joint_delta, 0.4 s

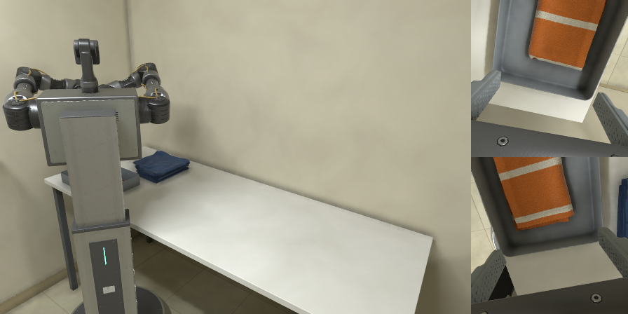R joints 106 4 -106 122 -68 3 -12, 390 -35 235, 4 3 -100, 63 -78 0, 110. L joints 103 10 -110 88 -71 17 27, 541 87 235, -5 -3 -100, -63 78 0, 110. Torso joints 816. Base. Camera -1402 -119 850, 88 -30 -36, -31 -95 4

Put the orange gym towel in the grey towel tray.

R525490509512504521524501 L516516506518490510501501 T501 B500500500
